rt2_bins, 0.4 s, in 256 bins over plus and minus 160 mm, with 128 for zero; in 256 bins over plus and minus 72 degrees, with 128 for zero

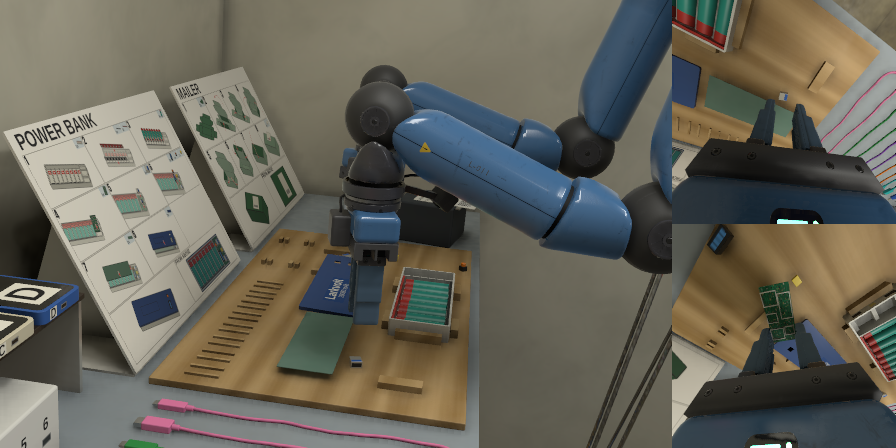R 505 -174 69, 5 6 -100, -85 53 -1, 33. L 454 208 83, 0 0 -100, -29 96 0, 27. Base. Camera 359 1089 435, 14 -95 -28, -98 -17 7

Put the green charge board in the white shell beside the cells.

0 79 178 128 136 123 62 177 128 128 128 128 128 128 182 128 128 128
